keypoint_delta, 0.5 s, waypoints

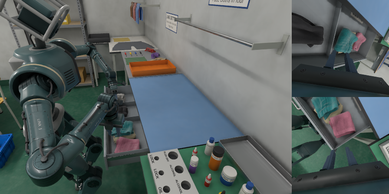R -154 571 605, 2 99 17, 99 1 -17, 33. L -205 652 987, 22 80 -56, 21 -60 -77, 28. Base. Camera 1472, 0 52 86, 100 0 0

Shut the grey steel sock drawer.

R498475443507499506504499493 L474465524497518517500509523
